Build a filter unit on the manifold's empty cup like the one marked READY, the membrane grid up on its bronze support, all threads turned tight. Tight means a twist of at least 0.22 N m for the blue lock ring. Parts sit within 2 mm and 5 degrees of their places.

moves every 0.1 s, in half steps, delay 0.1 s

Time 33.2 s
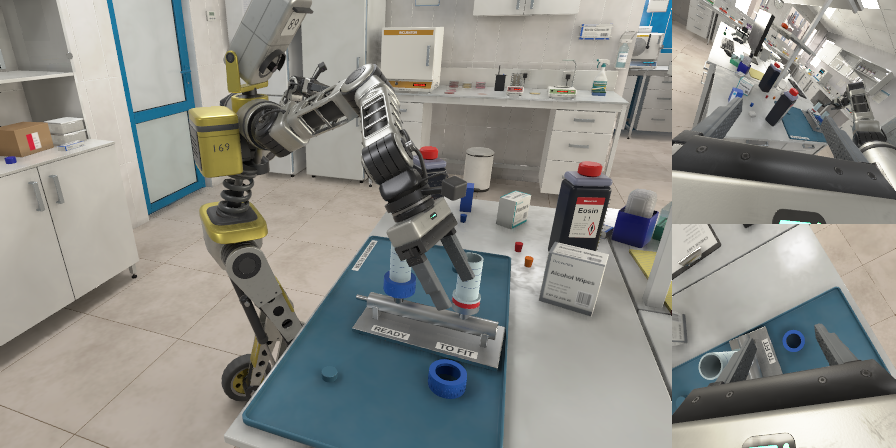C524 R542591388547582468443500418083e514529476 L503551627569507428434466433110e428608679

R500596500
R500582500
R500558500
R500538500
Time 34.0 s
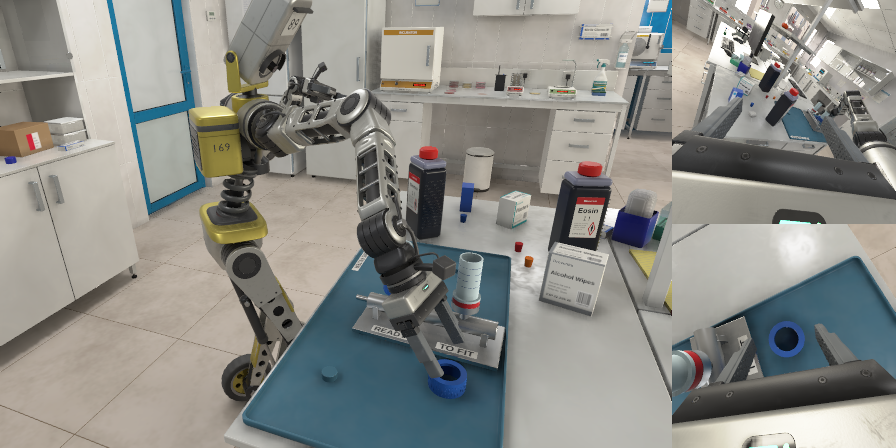C524 R541617387548582467444500417083e512539469 L503551627569507428434466433110e429608679

R500500500
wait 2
R504514498
R508530493
R506538494
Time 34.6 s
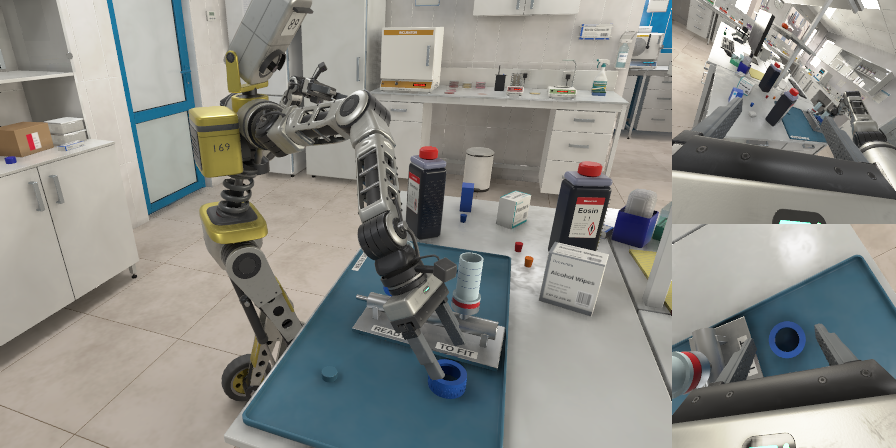C524 R542618387548582467444500417083e511540469 L503551627569507428434466433110e429608679

R502538498
R500532500
R500524500
R500512500
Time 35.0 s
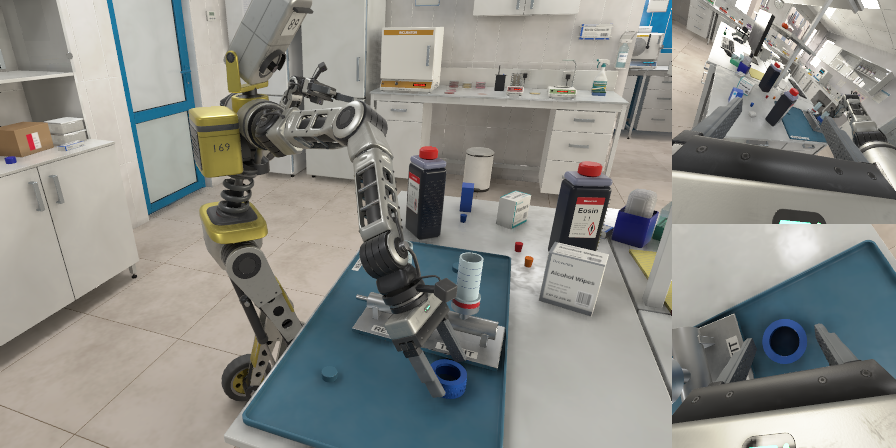C524 R542626386548582467444500417083e510544466 L503551627569507428434466433110e429608679

hold
hold
R500500500500500500469
hold
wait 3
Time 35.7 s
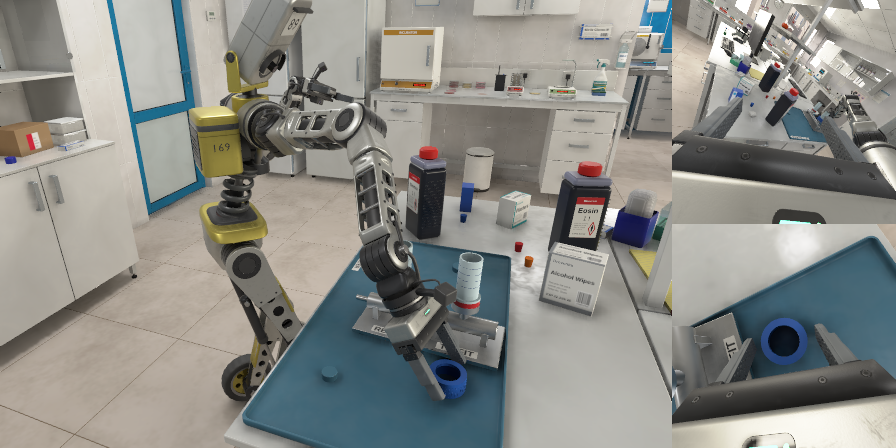C524 R542627386548582467443500417083e509545465 L503551627569507428434466433110e429608679

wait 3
R500500500500500500492
hold
hold
R500478502500502500500
R502452504
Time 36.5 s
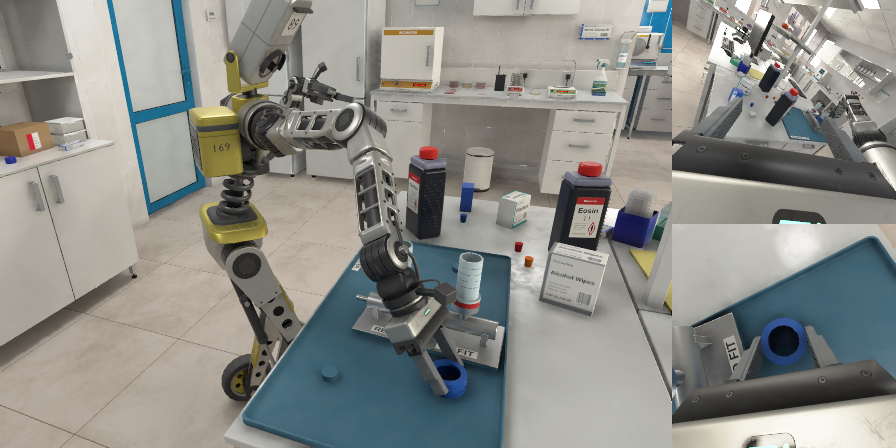C524 R542627386548582467443500417057e509545465 L503551627569507428434466433110e429608679

R505422510502504500500
R505404512502506502500e519448537
R507392512502506502500
R505390512502506500500
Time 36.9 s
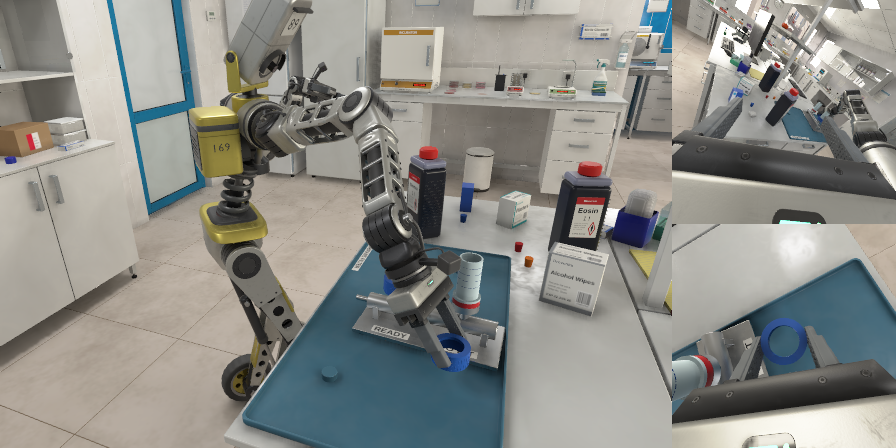C524 R543612388546582466441500419057e513536471 L503551627569507428434466433110e429608679

R505390512500508500500
R507394512500510502500
R509408519504518502500
R512428527506530502500
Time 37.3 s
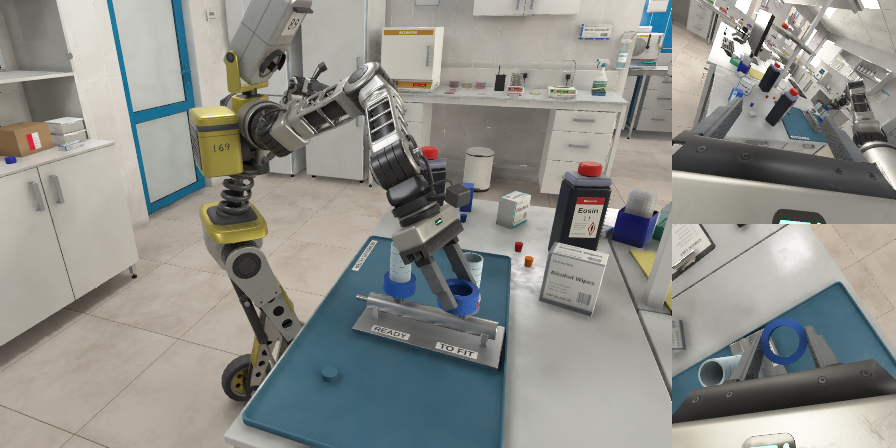C524 R544588390544582464436500423057e516527480 L503551627569507428434466433110e428608679

R512454529506536504500
R512474531506538504500
R512488529506538504500
R512494529506538504500
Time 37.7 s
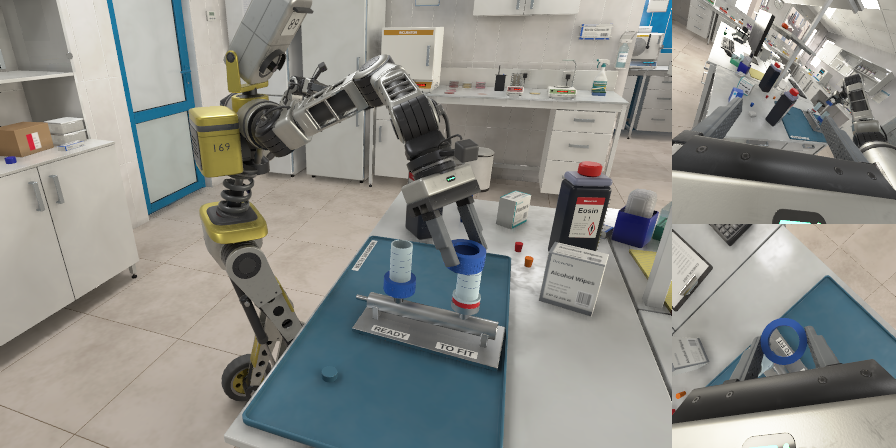C524 R547577396533585459420502441057e522525491 L503551627569507428434466433110e429608679

R512498531506538504500
R510500531506538504500
R510500531506538504500
R512500529506538502500
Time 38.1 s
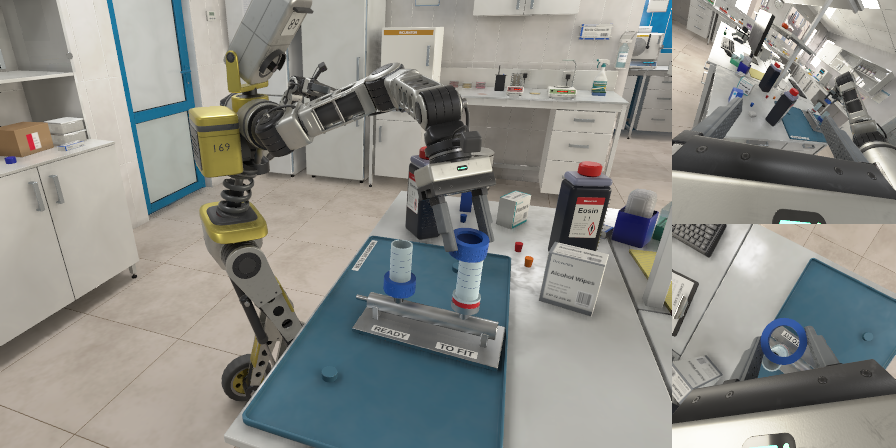C524 R549576403518588455406502465057e528529499 L503551627569507428434466433110e428608679

R512500531508538501500
R510502531508536503500
R510510527506532504500
R507520522504526502500
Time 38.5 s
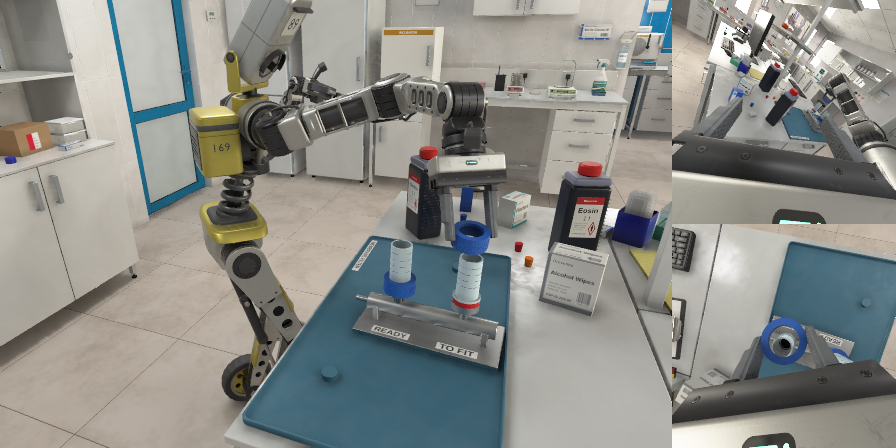C524 R552576410504590457400501493057e531535503 L503551627569507428434466433110e428608679

R505526514502516500500
R500526506
R500516500
hold
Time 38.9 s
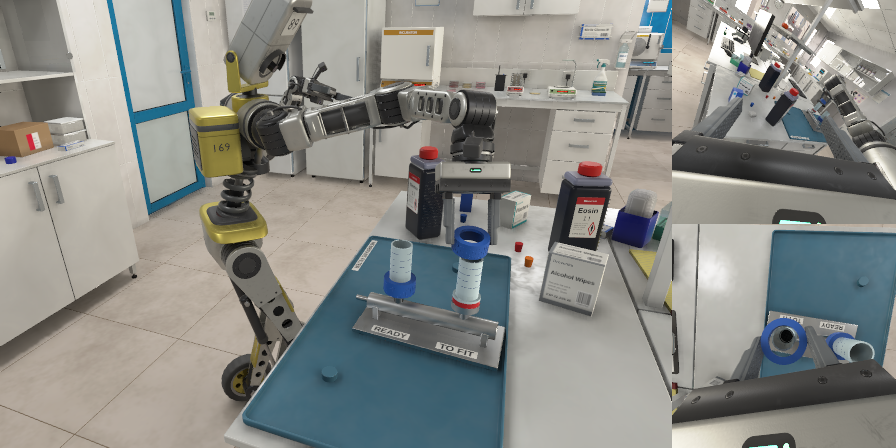C524 R553581413498591458400500506057e533539504 L503551627569507428434466433110e428608679

hold
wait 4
R504508498
R508516495
R506526496
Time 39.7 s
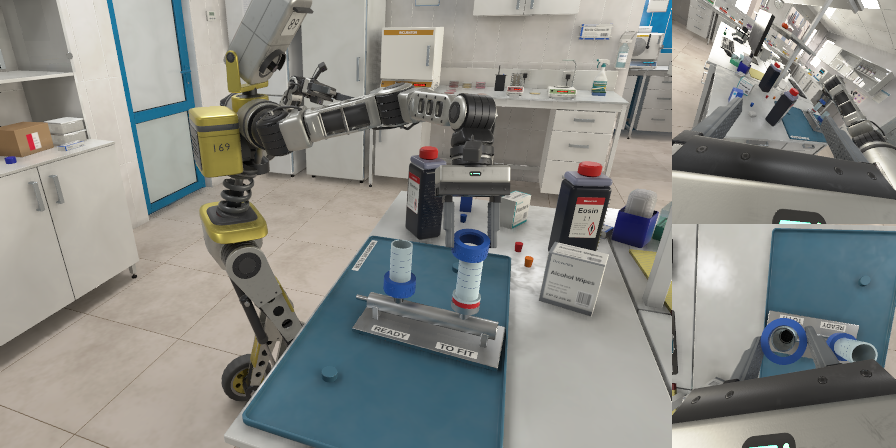C524 R553582413498591458400500505057e533539504 L503551627569507428434466433110e429608679

R502530498
R500524500
R500518502
R500508506
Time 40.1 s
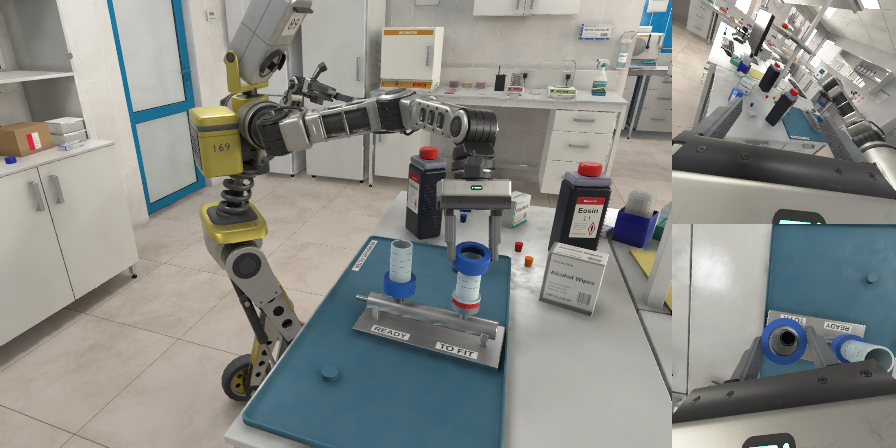C524 R554588412498591458400500505057e534542504 L503551627569507428434466433110e429608679

R501504508
R500502506
R500504504
R500506500492500501500
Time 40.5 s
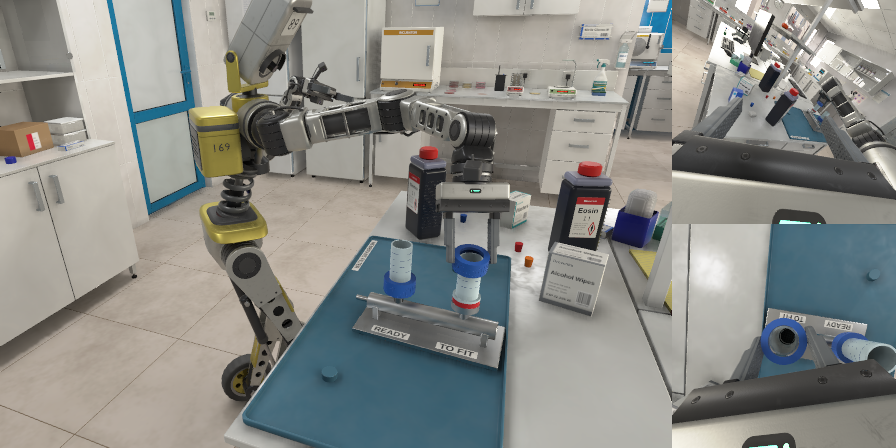C524 R554589413498591458400500505057e534543505 L503551627569507428434466433110e429608679

R500508498484500501500
R500506500486500501500
hold
hold
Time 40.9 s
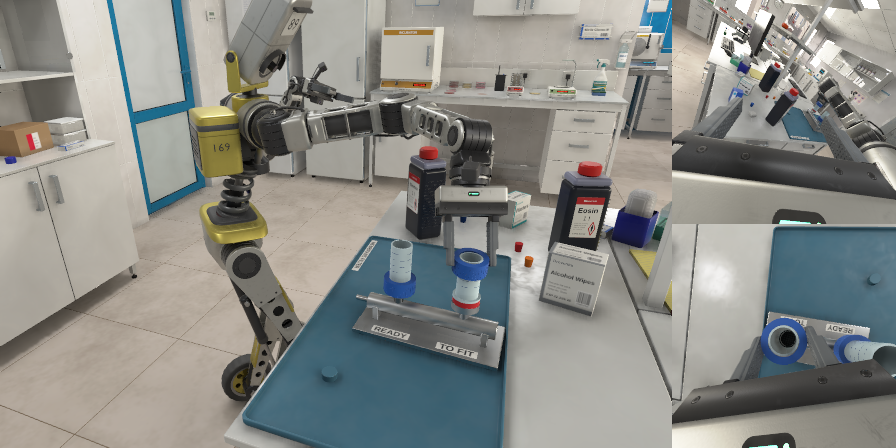C524 R554591413498587451400500505057e535545509 L503551627569507428434466433110e428608679

hold
R500502498496500500500
R500508496490500501500
R500520496486500501500
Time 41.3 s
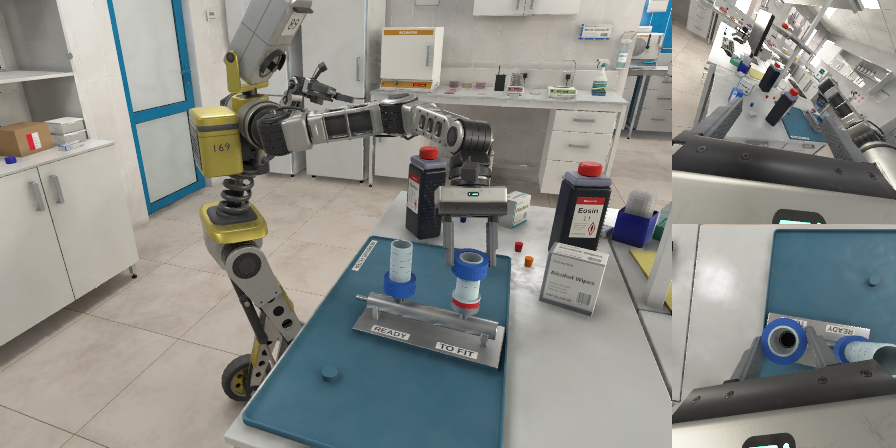C524 R554591413498587450400500505057e536546510 L503551627569507428434466433110e429608679

R500532498486500501500
R500546500
R500554500
R500546500
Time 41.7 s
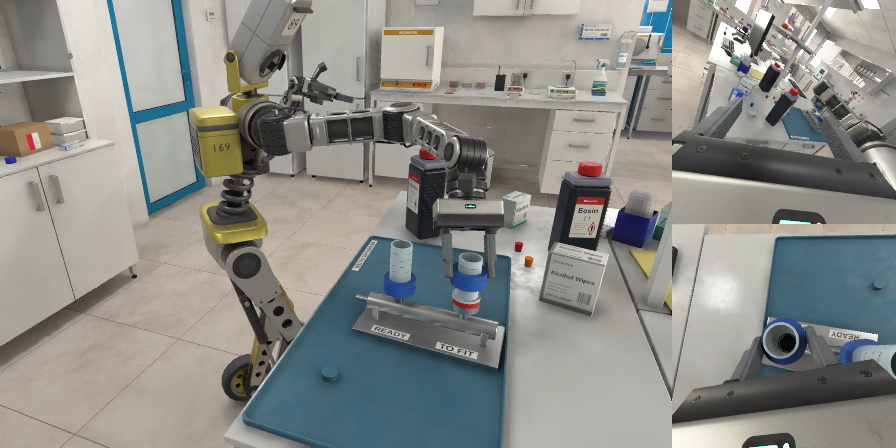C524 R554598412497582443400500505057e537551514 L503551627569507428434466433110e428608679

R500532500
R500520500
R500514500498500500500
R500508500
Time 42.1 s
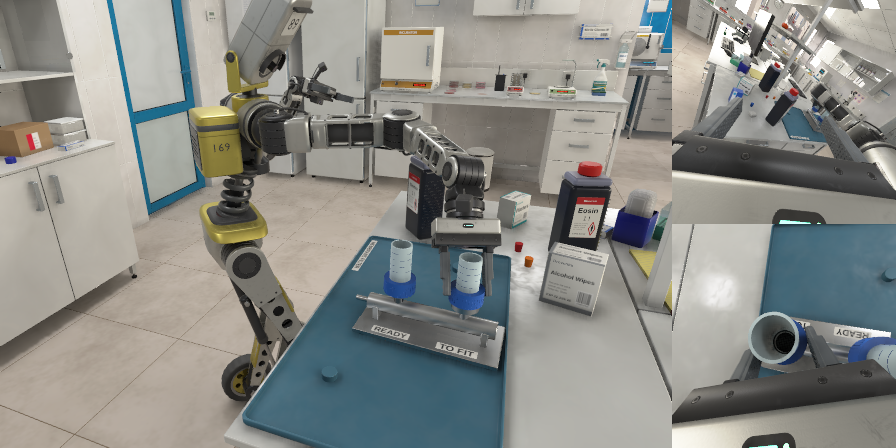C524 R554605412497582443400500505057e537555513 L503551627569507428434466433110e428608679

hold
hold
R500504500502500500516
hold
hold
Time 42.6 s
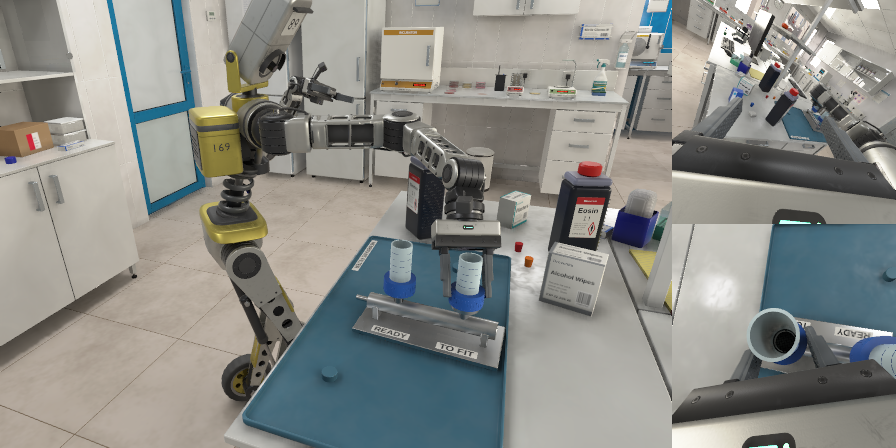C524 R554606412497582442400500505059e537556514 L503551627569507428434466433110e428608679

hold
R500500500502500500500
R500500500506498500500
R500500500514494501500
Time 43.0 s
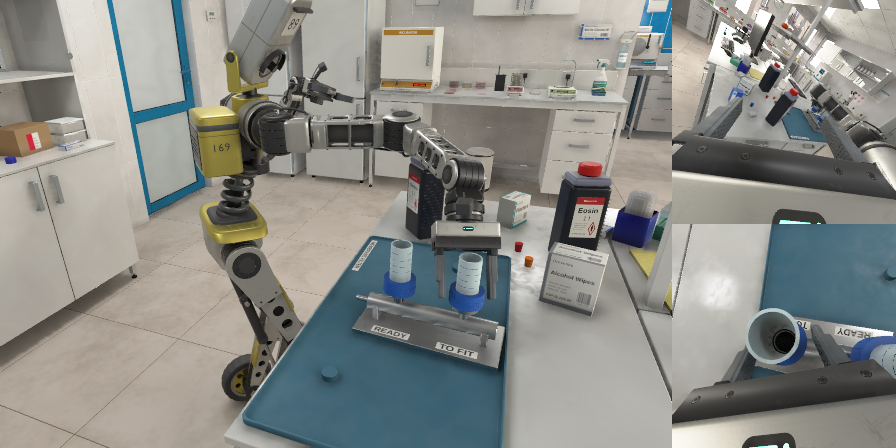C524 R554606412497582443400500505073e537556513 L503551627569507428434466433110e429608679

R500500502524490502500
R500500502530488502500
R500500502532488502500
R502498502534486502500
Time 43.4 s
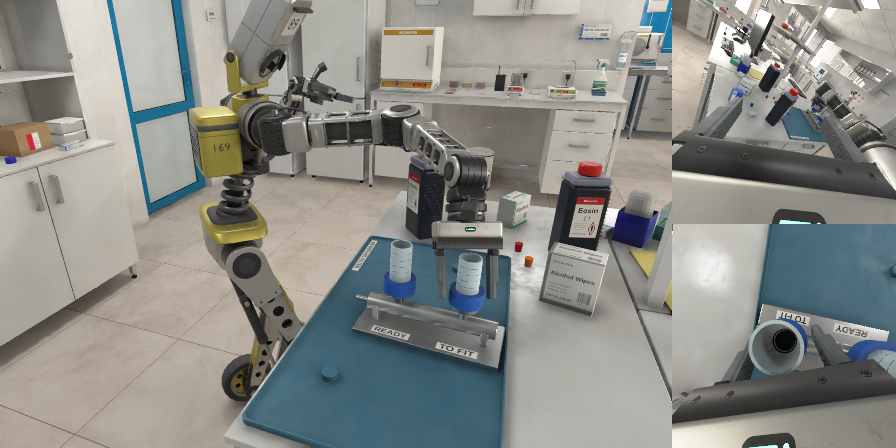C524 R554606413499590457400498499073e536551506 L503551627569507428434466433110e429608679

R502498504534486502500
R500498504534486502500
R500498504534488502500
R500498502530490502500
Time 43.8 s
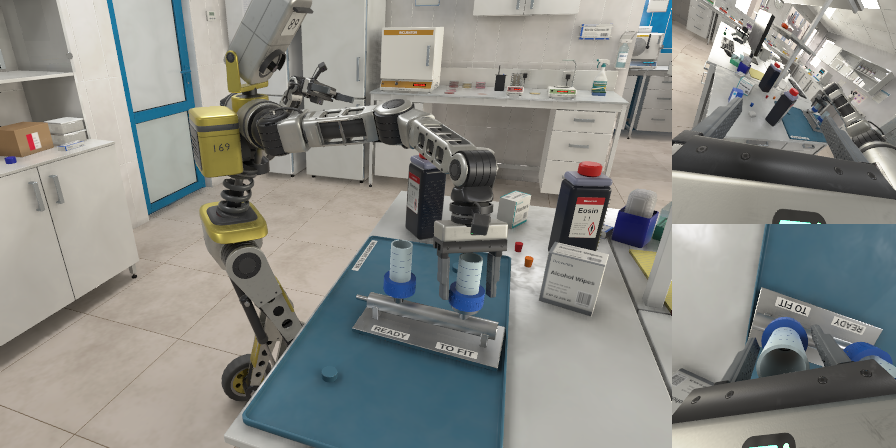C524 R554606413501598481401499488073e530546492 L503551627569507428434466433110e428608679

R500498502522492502500
R498498502514494501500
R498498502508496499500
R500500500504498500500
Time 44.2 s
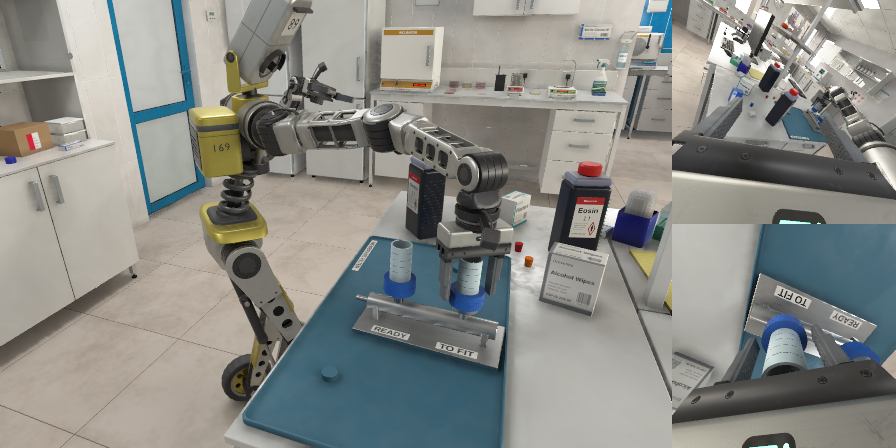C524 R554606414500600498402500482073e524547481 L503551627569507428434466433110e428608679

hold
hold
hold
R500500500500500500477
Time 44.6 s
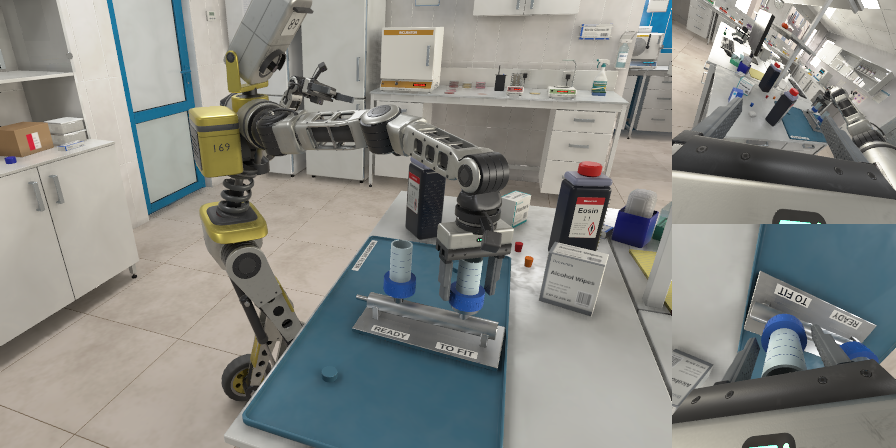C524 R554606414500600500402500481073e523547479 L503551627569507428434466433110e428608679

hold
hold
hold
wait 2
R500500500500542500490
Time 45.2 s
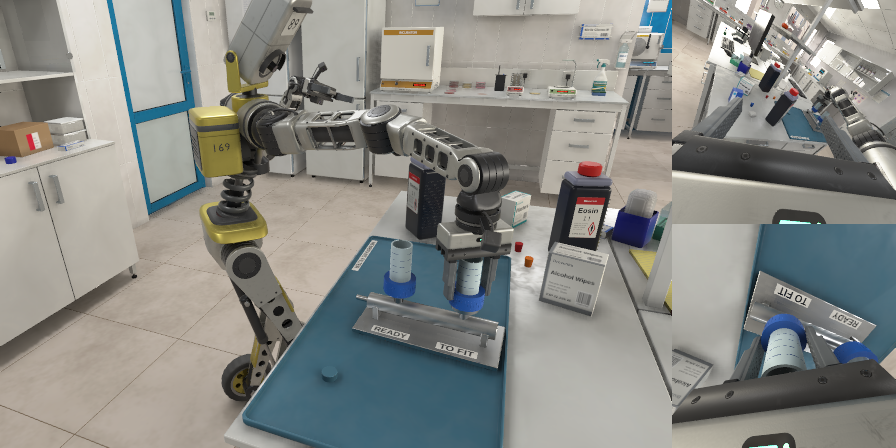C524 R554606414500600500402500481057e523547479 L503551627569507428434466433110e429608679

R502500500500586500500
R502500500500604500500
R502500500500604500500
R502500500500604500500
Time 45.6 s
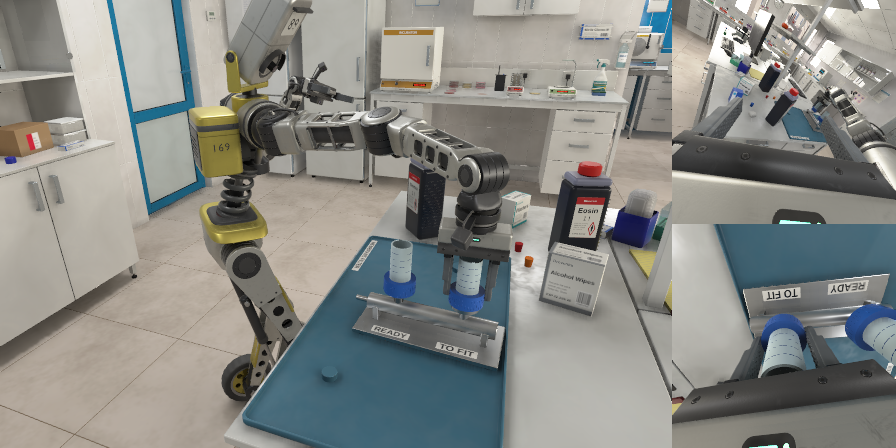C524 R554606414500600500408500539057e523548479 L503551627569507428434466433110e428608679

R502500500500606498500
R502500500500606498500
R502500500500604500500
R502500500500604500500
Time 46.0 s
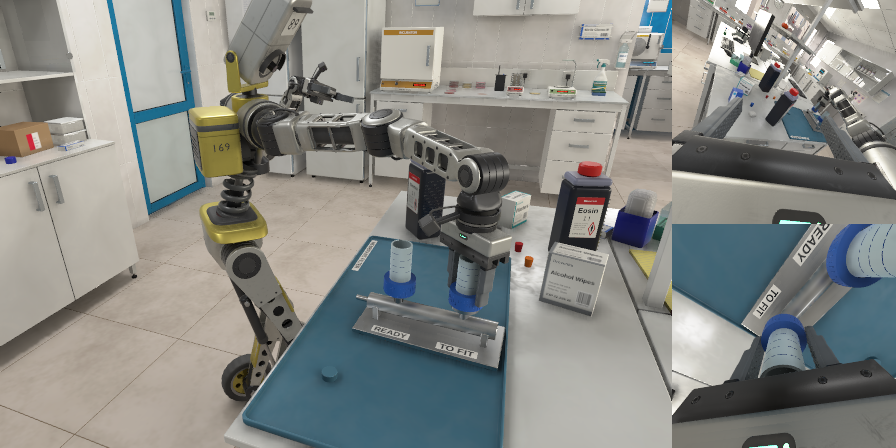C524 R554606414500600500462500592057e523549479 L503551627569507428434466433110e429608679

R502500500500606500500
R502500500500606500500
R502500500500604500500
R502500500498604500500
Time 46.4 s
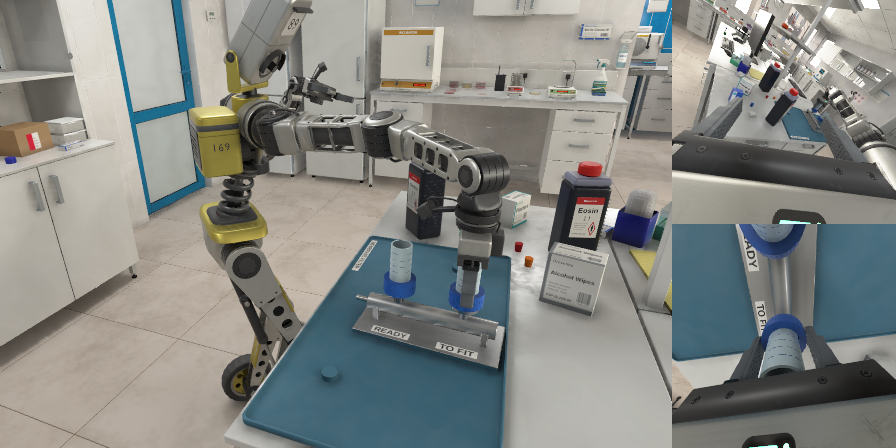C524 R554606414500600500537500593057e523550479 L503551627569507428434466433110e429608679

R502500500498598500511
R502500500500562500500
R500500500500524500500
hold
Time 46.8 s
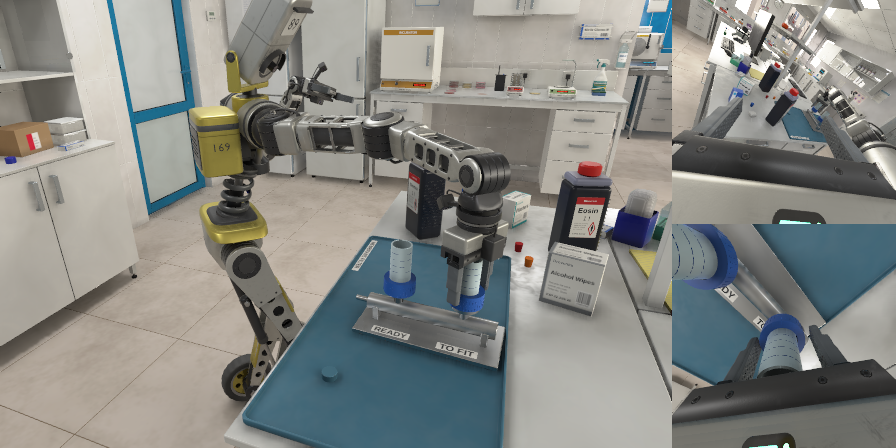C524 R554606414500600500581500559068e523551479 L503551627569507428434466433110e428608679

R500500500498492500500
R500500500498454500500
R500500500500412500500
R500500498500392500500
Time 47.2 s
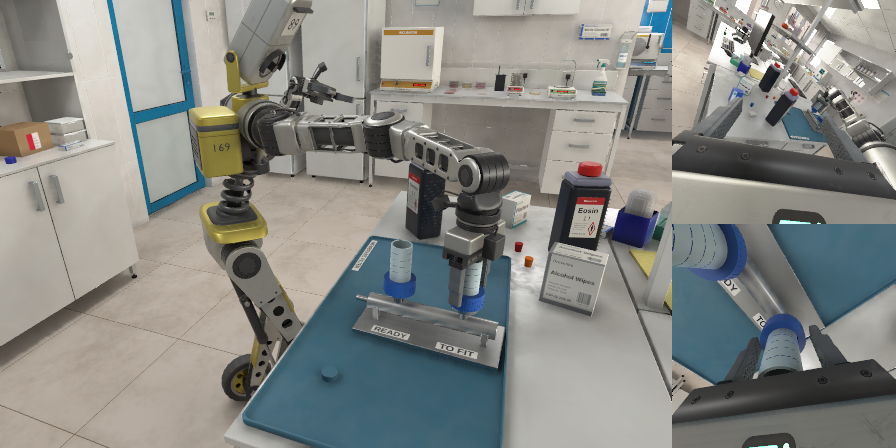C524 R554606414500600499566500575068e524551480 L503551627569507428434466433110e428608679

R498500498500390500500
R498500500500390502500
R500500500500388502500
R500500500500388500500
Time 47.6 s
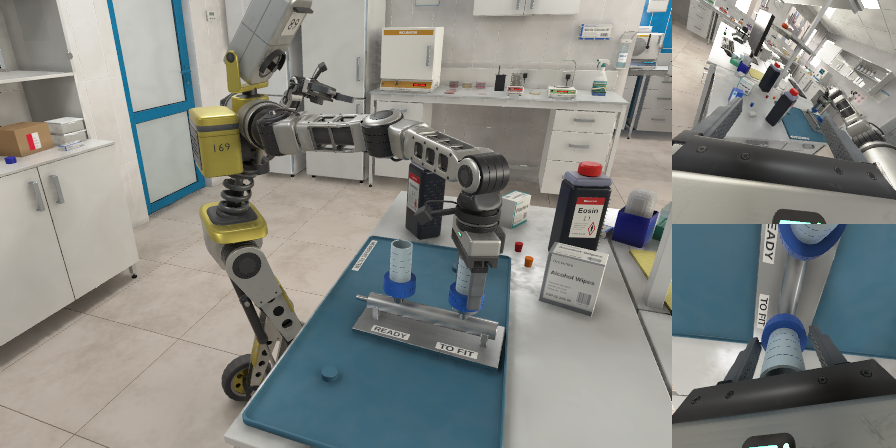C524 R554606414500600500491500600068e523550479 L503551627569507428434466433110e429608679

R500500500500390500500
R502500502500390500500
R500500500500388500500
R498500500500388500500
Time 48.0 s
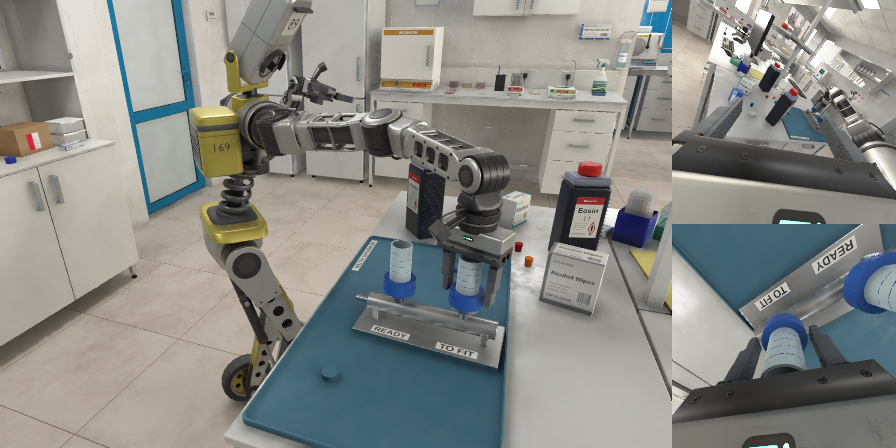C524 R554606414500600500421500561068e523549479 L503551627569507428434466433110e429608679

R500500500500388500500
R502500500500388500500
R500500500500390500500
R500500500500390500500
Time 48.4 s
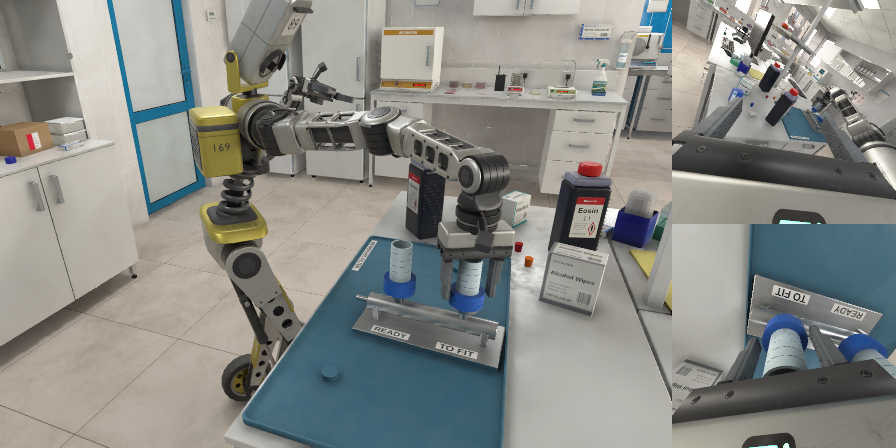C524 R554606414500600500401500483068e523548479 L503551627569507428434466433110e429608679

R500500500500388500500
R500500500500388500500
R500500500500390500500
R500500500500390500500
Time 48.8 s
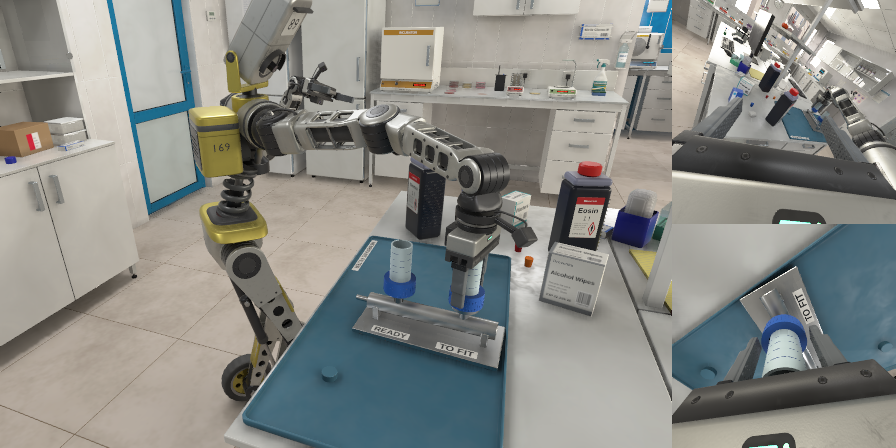C524 R554606414500600500445500417068e522547478 L503551627569507428434466433110e429608679

R500500500500388500500
R500500500500388500500
R500500500500390500500
R500500500500390500500
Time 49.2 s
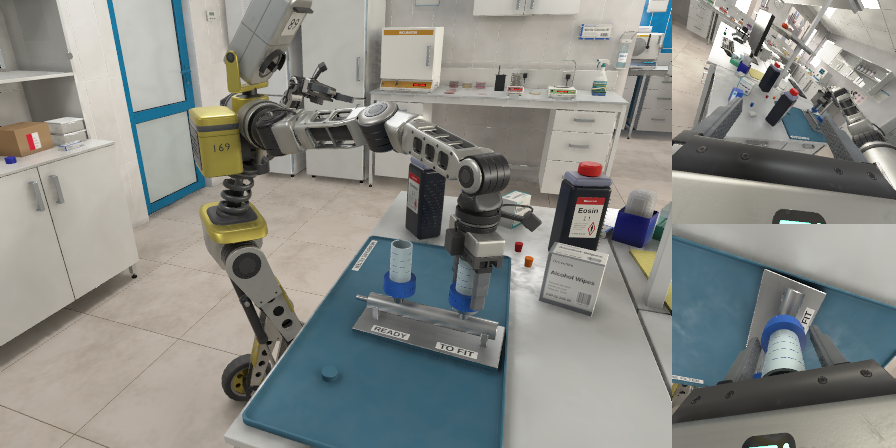C524 R554606414500600500523500403068e522546478 L503551627569507428434466433110e429608679

R500500500500388500500
R500500500500388500500
R500500500500390500500
R500500500500390500500
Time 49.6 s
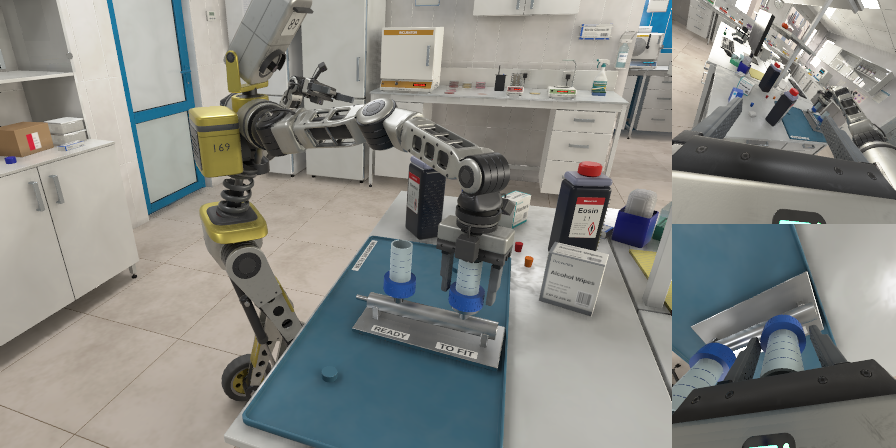C524 R554606414500600500587500451068e521544478 L503551627569507428434466433110e429608679

R500500500500396500500
R500500500500434500500
R498500500500476500500
R500500500500496500500
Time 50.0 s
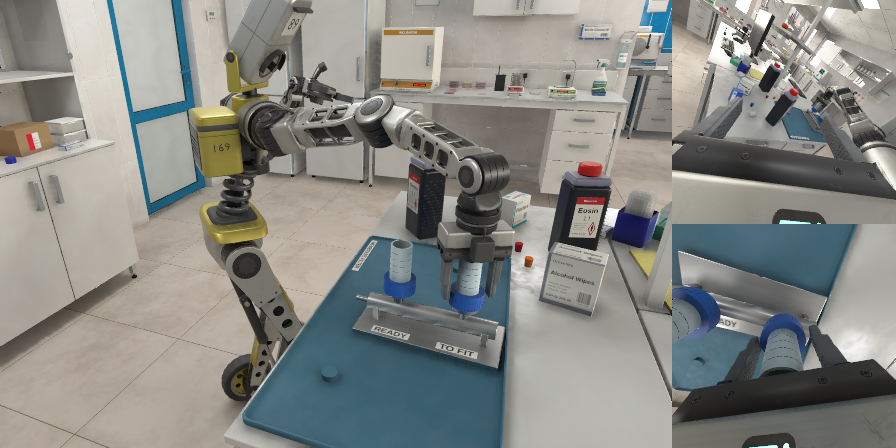C524 R554606414500600500600500508068e521543477 L503551627569507428434466433110e429608679

R500500500500500500482
hold
hold
hold
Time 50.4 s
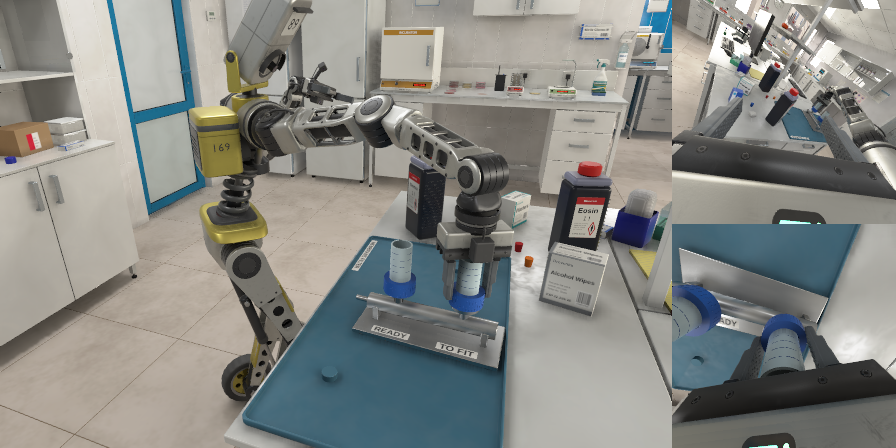C524 R554606414500600500600500509057e521543477 L503551627569507428434466433110e429608679

R502500500500508500500
R502500500500546500500
R502500500500586500490
R502500500500608500500
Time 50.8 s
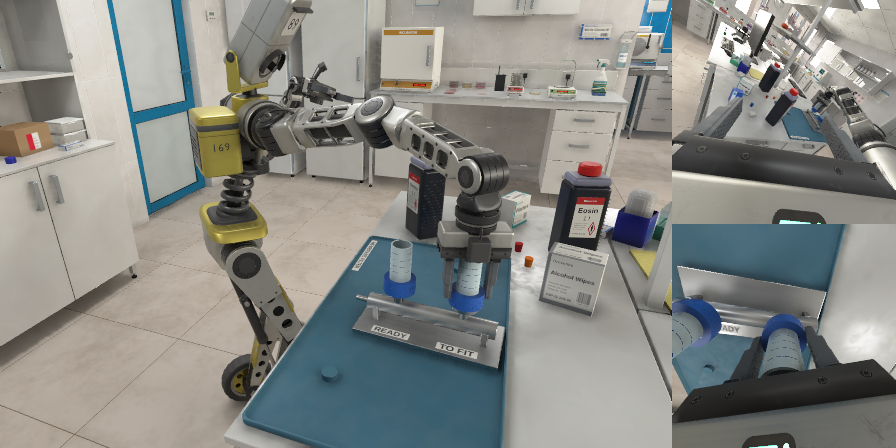C524 R554606414500600500599500486057e521543478 L503551627569507428434466433110e429608679

R502500500500612500500
R502500500500612500500
R502500500500610500500
R502500500500610500500
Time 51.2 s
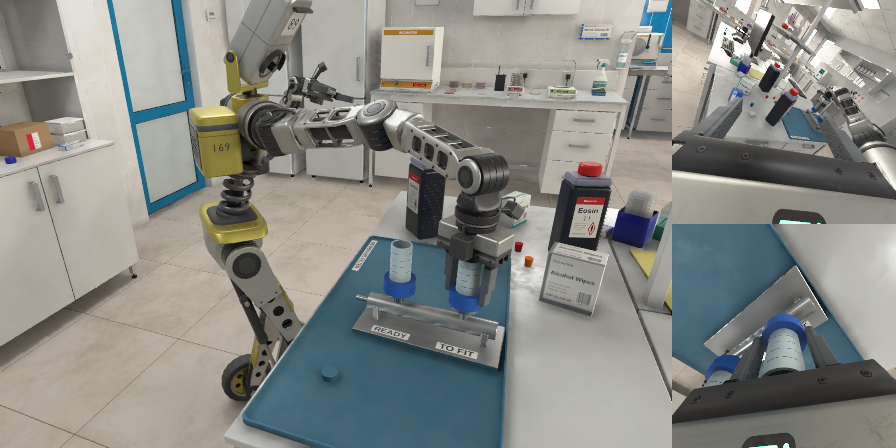C524 R554606414500600500558500418057e522545478 L503551627569507428434466433110e428608679

R502500500500612500500
R502500500500612500500
R502500500500612500500
R502500500500612500500
